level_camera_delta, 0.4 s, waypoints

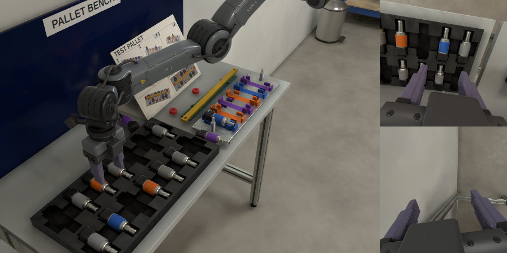R 230 798 1887, -17 90 39, 87 33 -37, 94. L -208 704 700, -1 100 -1, -58 -1 -82, 58. Base. Camera 948, 0 63 78, 100 0 0

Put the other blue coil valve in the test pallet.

R500596500500500500500 L498596498501496499500 B500500500
